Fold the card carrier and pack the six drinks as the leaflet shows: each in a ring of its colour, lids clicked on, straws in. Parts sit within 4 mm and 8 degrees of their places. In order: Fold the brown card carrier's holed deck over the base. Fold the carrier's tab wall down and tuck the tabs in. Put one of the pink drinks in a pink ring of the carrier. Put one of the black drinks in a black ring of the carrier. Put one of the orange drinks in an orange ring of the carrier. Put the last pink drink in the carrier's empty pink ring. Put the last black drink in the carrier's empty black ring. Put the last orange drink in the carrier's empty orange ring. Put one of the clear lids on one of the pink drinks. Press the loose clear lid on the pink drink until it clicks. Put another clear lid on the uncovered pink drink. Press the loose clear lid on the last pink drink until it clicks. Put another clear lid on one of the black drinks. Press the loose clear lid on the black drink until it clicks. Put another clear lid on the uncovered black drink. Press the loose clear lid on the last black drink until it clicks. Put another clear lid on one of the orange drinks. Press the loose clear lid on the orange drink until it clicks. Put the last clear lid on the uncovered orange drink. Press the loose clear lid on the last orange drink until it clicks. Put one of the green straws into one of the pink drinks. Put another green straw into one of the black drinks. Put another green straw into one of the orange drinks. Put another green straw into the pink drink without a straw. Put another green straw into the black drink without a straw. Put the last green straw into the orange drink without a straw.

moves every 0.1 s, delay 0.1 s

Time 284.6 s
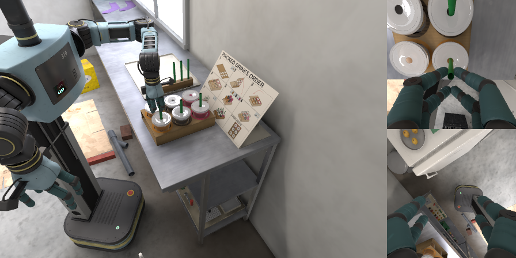C545 R415628320500600501400500505084t518450632i519550631m481550631r481450631e348607305 L459660442500600499545499411008t518511631i519487631m481492631r481507631e442606517

L499490501500501500500t500510500i500489500m500489500r500513500
L499480503t500514500i500486500m500485500r500517500
L500469511t500510500i500491500m500487501
L501463522r500509500
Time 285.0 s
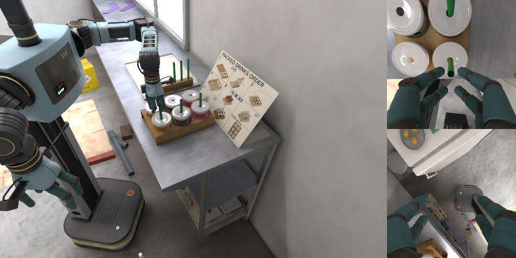C545 R415628320500600501400500505084t518450632i519550631m481550631r481450631e348607305 L459656442500600499544499410030t518522631i519477631m481481631r481519631e442604517

L503470540m500496500
L504482556
L505492567
L505497571m500499500
